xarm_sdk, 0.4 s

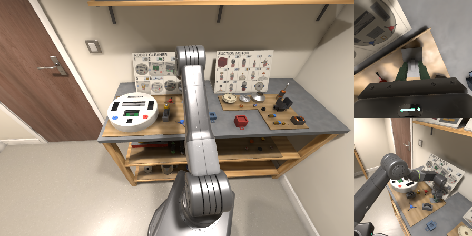R 680 276 28, 0 1 -100, 0 -100 -1, 28. Base. Camera -93 33 683, 63 26 -73, 38 -92 0
arm.set_servo_cartesian([680.4, 275.9, 28.0, -179.7, 0.0, -0.1])
arm.set_gripper_position(216)
base.move(0.0, 0.0, 0.0)

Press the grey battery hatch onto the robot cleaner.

arm.set_servo_cartesian([680.4, 276.5, 27.8, -179.6, -0.1, -0.1])
arm.set_gripper_position(0)
